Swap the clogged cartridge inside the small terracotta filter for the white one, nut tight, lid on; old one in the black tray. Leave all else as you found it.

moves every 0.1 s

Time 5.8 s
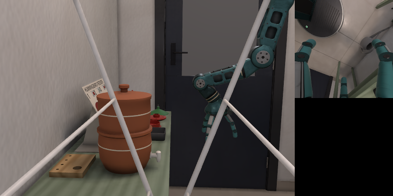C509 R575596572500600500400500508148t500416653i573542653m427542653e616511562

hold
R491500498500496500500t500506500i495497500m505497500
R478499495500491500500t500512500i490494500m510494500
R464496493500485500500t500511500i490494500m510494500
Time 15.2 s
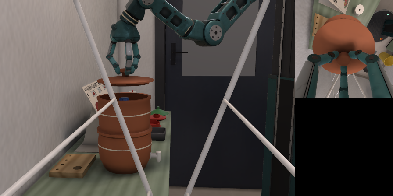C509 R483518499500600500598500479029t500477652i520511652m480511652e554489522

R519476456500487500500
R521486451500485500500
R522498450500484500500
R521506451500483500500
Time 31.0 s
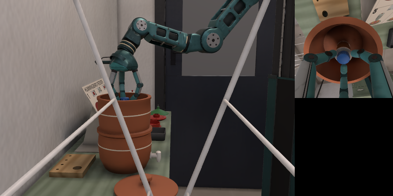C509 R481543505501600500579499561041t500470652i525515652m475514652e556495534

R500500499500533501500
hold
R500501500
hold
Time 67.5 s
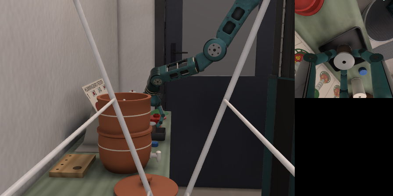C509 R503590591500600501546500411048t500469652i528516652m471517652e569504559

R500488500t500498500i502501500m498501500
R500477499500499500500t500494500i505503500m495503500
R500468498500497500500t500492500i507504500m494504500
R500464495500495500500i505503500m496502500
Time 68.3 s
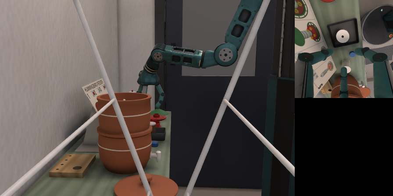C509 R501563579500600501571501429063t500460652i535520653m465520652e578508554

R490484453500473500500
R489492451499473499500
R489504451499473499500
R489514455499475500500
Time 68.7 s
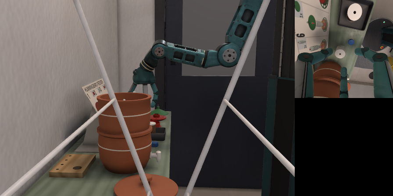C509 R497561560500600501591500459063t500460652i535520653m465520652e578509549

R491525463499479500500
R492531473499484500500
R496529486499491501500
R499522496
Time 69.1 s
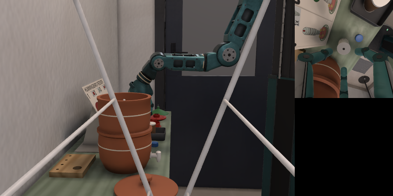C509 R494574547500600500599500483063t500460652i535520653m465520652e576508547

R501513500
R500504501500500500500
hold
hold
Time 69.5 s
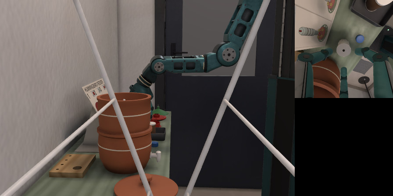C509 R494575548500600500599500483063t500460652i535520653m465520652e576508547

R500511500i499500500
R500522500t500504500i495497499m505497499
R499525500t500501500i499500500m501500500
R499523500
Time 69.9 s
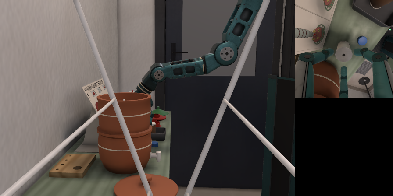C509 R494583548501600500599500483058t500462652i532519652m468519652e574507547

R500521500
R500519500
R500511500
hold
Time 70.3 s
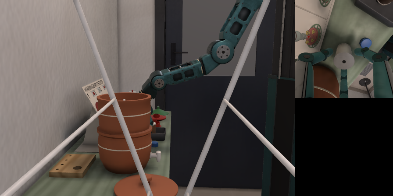C509 R493591548500600500599500483061t500461652i534519653m467519652e571506547

hold
hold
Rt500504500i496497500m504498500
hold
Rt500504500i496497500m504498500
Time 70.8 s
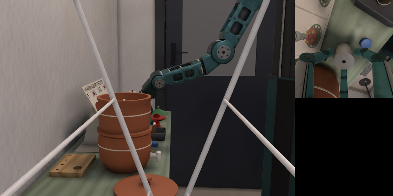C509 R494591548500600500599500483057t500463652i532518653m468519652e571506547

Rt500504500i496497500m504498500
Rt500504500i496497500m504498500
Rt500504500i496497500m504498500
Rt500501500i500500499m501500500
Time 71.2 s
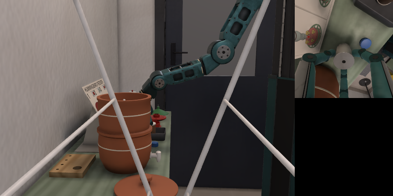C509 R494591548500600500599500483048t500468652i528516653m472516653e571506547

Rt500505498i492495497m508496497
Rt500512496i484491493m515491494
Rt500516494i478487490m521488490
R499493500i479488491
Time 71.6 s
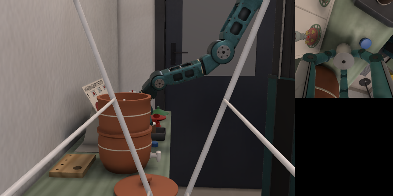C509 R494591548500600500599500483044t500469652i526515652m474515652e571506547

R499481500m520489491
R500471501
R501464501500501500500
R501458501500502500500
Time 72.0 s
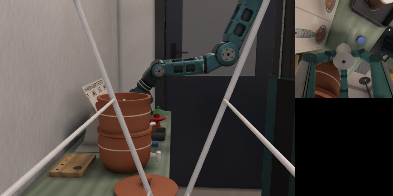C509 R494577548500600500598500482044t500469652i526515652m474515652e575508547

R501452502500503500500
R502449502500503500500
R502448500500504499500
R501448496500504499500
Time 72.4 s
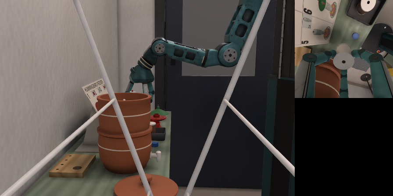C509 R494555548500600500597501477044t500469652i526515652m474515652e577509547

R500447493500504500500
R500448490500504499500
R499449486500503499500
R496451480500502499500
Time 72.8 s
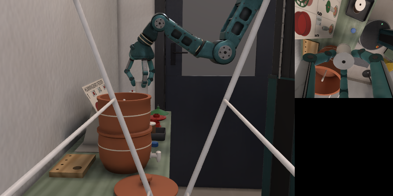C509 R494533543499600500596501472044t500469652i526515652m474515652e571506545

R494453475500502499500
R491457469500502500500
R489464464
R486473459
